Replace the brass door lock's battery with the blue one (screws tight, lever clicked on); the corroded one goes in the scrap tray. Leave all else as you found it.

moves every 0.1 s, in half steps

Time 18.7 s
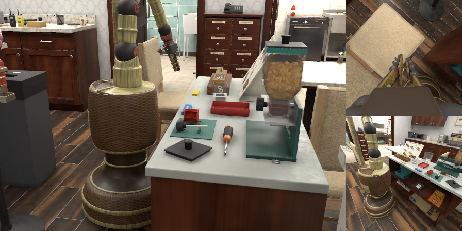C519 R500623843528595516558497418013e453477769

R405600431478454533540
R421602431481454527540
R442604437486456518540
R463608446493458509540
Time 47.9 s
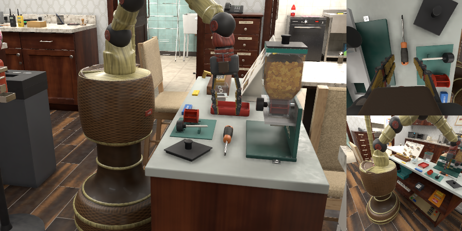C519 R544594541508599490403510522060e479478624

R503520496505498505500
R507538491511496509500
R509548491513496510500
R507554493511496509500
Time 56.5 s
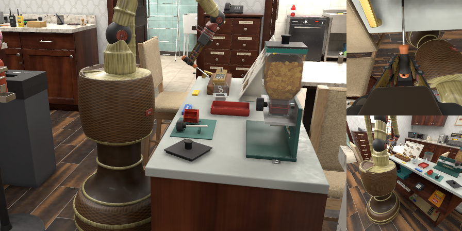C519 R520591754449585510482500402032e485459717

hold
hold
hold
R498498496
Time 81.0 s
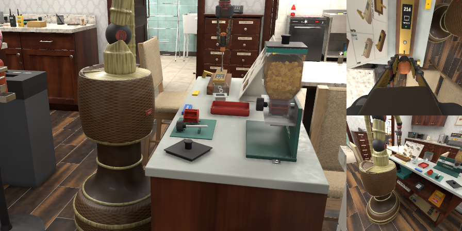C519 R565560744501600499400501499030e472451709

R502502498500388502500
R502502498500384502500
R500502500500384500500
R498502500500384500500
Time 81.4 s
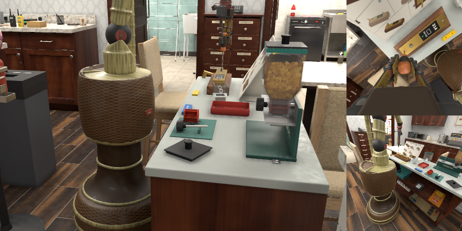C519 R566560744500600500434500425030e473451709

R498502502498384500500
R498502502498384500500
R496502502498384500500
R496502499500384500500
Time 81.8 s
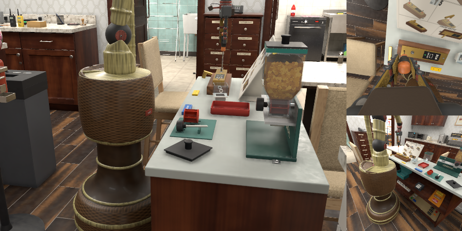C519 R566560744500600500515500401030e473451710

R496502499500384500500
R496502500498384500500
R494502503496384499500
R494502501498384498500
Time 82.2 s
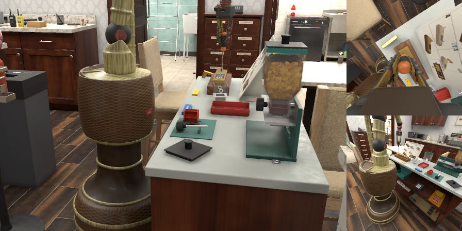C519 R566560745500600501585500447030e473451710

R492502499498384498500
R494502499498384498500
R494502499498384498500
R496502499498384500500
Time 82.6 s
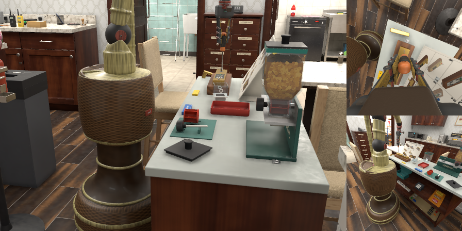C519 R565560745500600501595500531030e473451710

R494502497498384498500
R495502495500384498500
R495502495500384498500
R496502499498392498500
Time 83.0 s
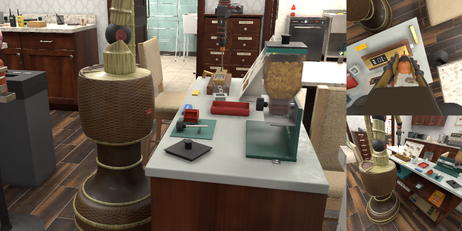C519 R564560745499600501538500592030e473451710

R496502500498432498500
R496502499500476498500
Re510496503
hold
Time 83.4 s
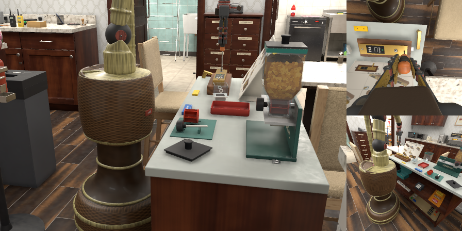C519 R564560745500600500510500600030e472450710

hold
R498492498
R498484498500506500500
R498484500500546500500
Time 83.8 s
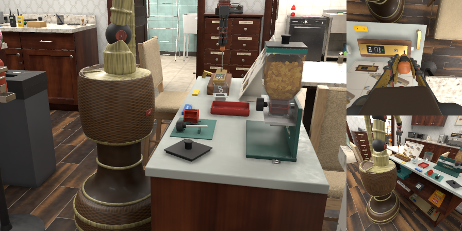C519 R564559744500600500512500599030e472450710

R498490502500590500500
R500496502500610500500
R500496502500614500500
R500496500500614500500
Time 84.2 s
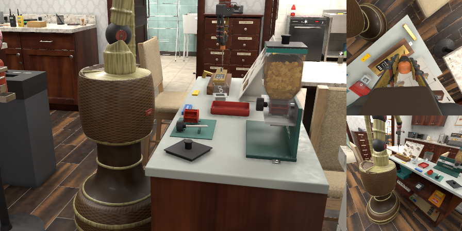C519 R565559745500600500577500563030e472450710

R500496500500614500500
R500496500500614500500
R502496498500612500500
R502496498500612500500
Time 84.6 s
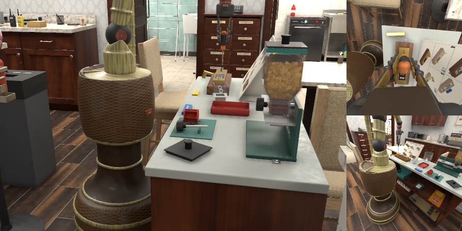C519 R566559745500600500598500483030e473450710

R500496498500614500500
R500496496500614500500
R500494496500614500500
R498494496500614500500
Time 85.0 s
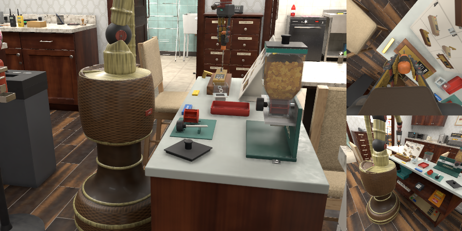C519 R566559745500600500550500414030e473451710

R497496494500614500500
R497496494500614500500
R496496497500614500500
R492496497500614498500
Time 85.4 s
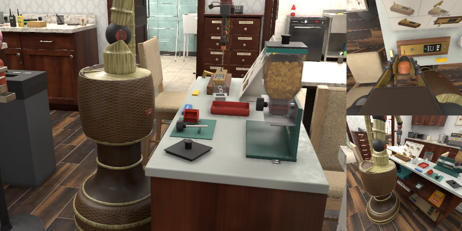C519 R566558744500600500467500406030e473451710

R492496497500612498500
R494496497500612500500
R493498495502614500500
R494498497502614500500
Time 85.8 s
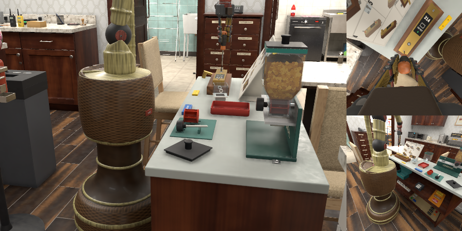C519 R565559743500600500407500464030e472450709

R494496501500606500500
R494504501500566500500
R498512500500514500500
R500510498500456500500
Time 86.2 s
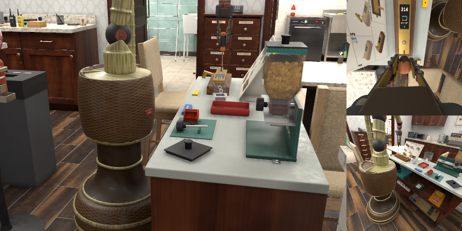C519 R565560743500600500401500512031e472450709

R500502498500410500500
R500502500500390500500
R502502500500384500500
R500502500500384500500
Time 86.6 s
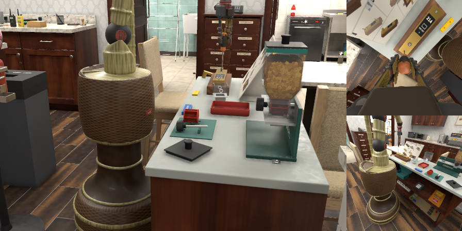C519 R566560743500600500420500440030e473451709

R500502500500384500500
R500502500500384500500
R499502504498384500500
R495502505498384498500
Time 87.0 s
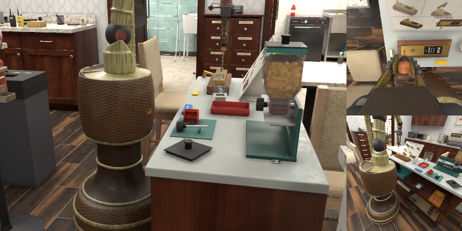C519 R566560744500600500493500400030e474451710

R494502501500384498500
R496502500500386500500
R496502502498386500500
R496502502498384500500
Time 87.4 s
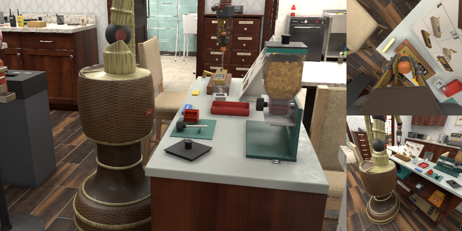C519 R566560745500600501571501430030e474451710

R492502501498384498500
R492502501498384498500
R492502499498384498500
R496502499498384500500
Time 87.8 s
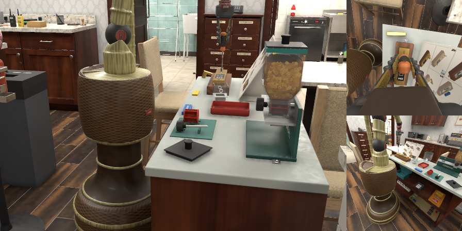C519 R565560745500600500600500509030e473451710

R495502495500384500500
R493502495500384498500
R493502495500384498500
R496502499498384498500
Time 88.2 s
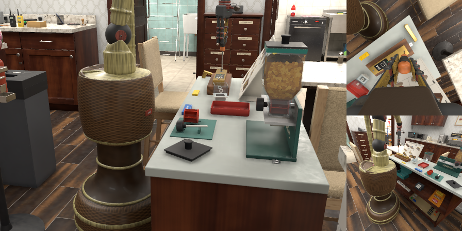C519 R564560745500600501557500582030e473451710

R496502499498392498500
R496502497500432498500
hold
R496502499500496498500
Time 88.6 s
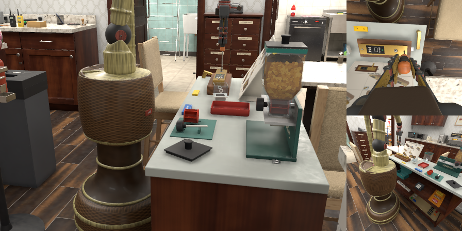C519 R564560744499600500510500600030e472451710

hold
R498500500
R498492498
R496484499500506498500
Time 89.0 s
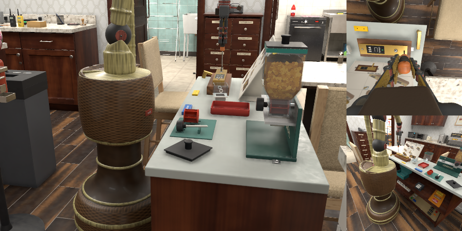C519 R564560745499600500510500600030e472451710

R496484500500546498500
R496490502500590498500
R500494504500610500500
R502496504500614500500
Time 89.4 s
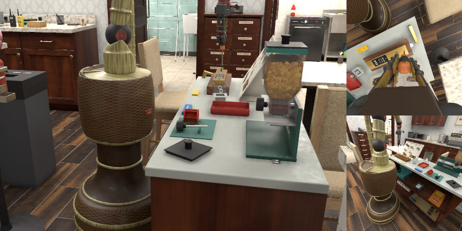C519 R564558745500600500561500579030e472450710

R502496502500614500500
R500496498502614500500
R501494496502614500500
R502496498500614500500
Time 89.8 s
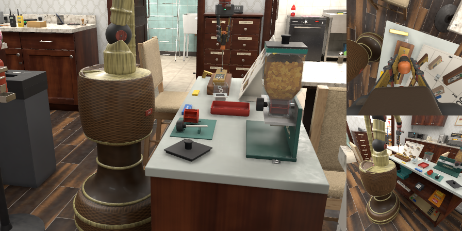C519 R565558745500600500600500504030e472450710

R502496498500614500500
R500496498500612500500
R500496498500612500500
R500496496500614500500
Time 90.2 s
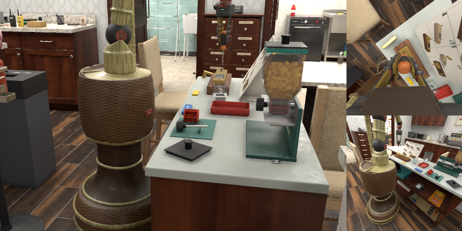C519 R566558745500600500568500427030e473451710

R500496496500614500500
R497496492502614500500
R495496493502614500500
R495496495500614500500
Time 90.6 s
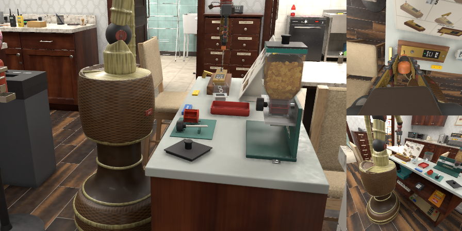C519 R566558744500600501488501401030e473451709

R493496495500614500500
R494496497500614500500
R494496499500614500500
R494496499500612500500
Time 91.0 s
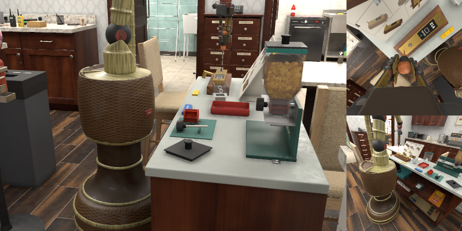C519 R565558743500600500416500445030e472450709

R494496499500612500500
R494496499500606500500
R496504500500566500500
R498512500500516500500
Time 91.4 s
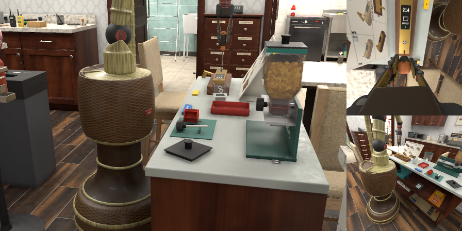C519 R565559743500600500401500513030e472451709

R498510500500456500500
R498502498500410498500
R498502498500390498500
R500502500500384500500
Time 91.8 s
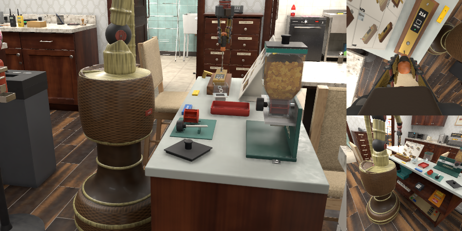C519 R565560743501600500409501460030e472451709

R500502500500384500500
R500502500500384500500
R500502502498384500500
R499502504498384500500
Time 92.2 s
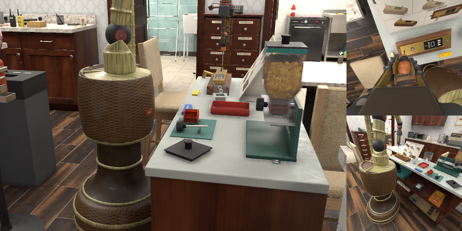C519 R566560744500600500472501404030e473451710

R499502504498386500500
R498502500500386500500
R496502500500384500500
R492502501500384498500
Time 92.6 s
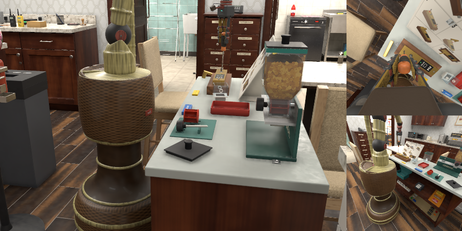C519 R566560745500600501555501416030e474451710

R492502503498384498500
R492502503498384498500
R494502501498384500500
R494500497500384500500
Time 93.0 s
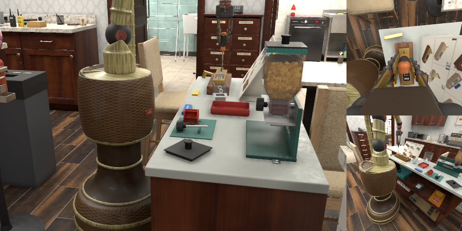C519 R565560745500600500599500488030e473451710

R492500497500384498500
R492500497500386498500
R494500499498386498500
R494500497498384498500
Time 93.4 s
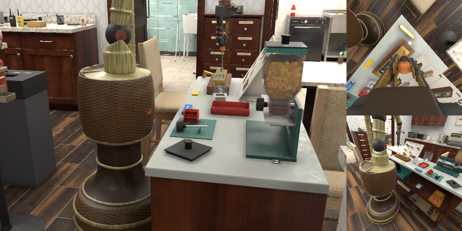C519 R564560745500600500574500567030e473451710

R493500495500384498500
R493500495500392498500
R496500497500432498500
Re513496506
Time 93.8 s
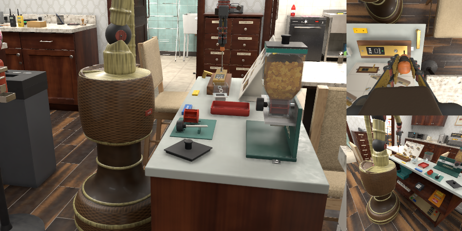C519 R564560744500600500511500599030e472451709

R498500498500496500500
hold
R498498498
R498490498
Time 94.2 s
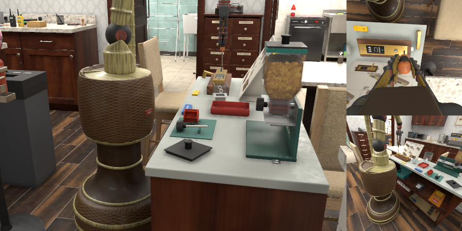C519 R564560744500600500510500600030e472450709

R498480498
R496472499
R496470499500506500500
R496472497500534500500
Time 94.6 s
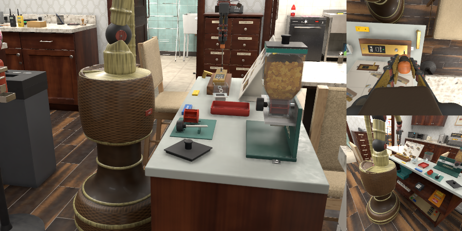C519 R564556744500600500511500599030e470449709

R497476492500566500500
R497480488500588500500
R496480482500600500500
R495482474500604500500
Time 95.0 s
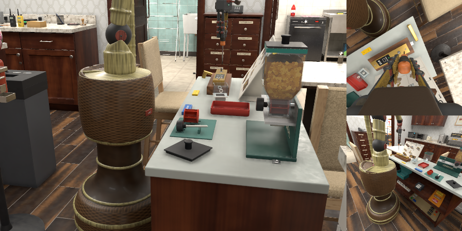C519 R564552742500600500567500574030e469448708

R494486468500606500500
R492492465500606500500
R491494459500606500500
R493496457498606500500
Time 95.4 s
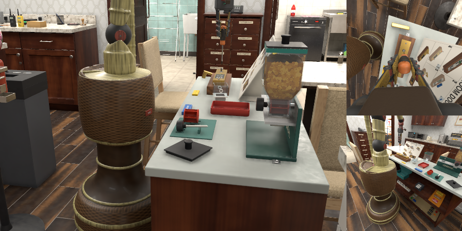C519 R563550734501600500600499503030e466447705

R494496452500604502500
R492498453500604500500
R490496451500606500500
R488496453498606500500
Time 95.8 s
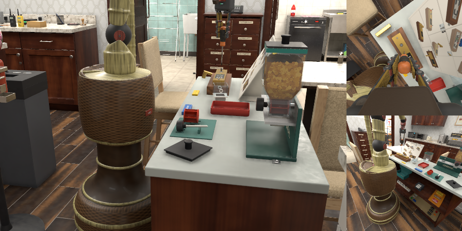C519 R562551724500600500571500430030e464446701

R488496451500606500500
R490498449500606500500
R488498449500606500500
R486498453498604500500
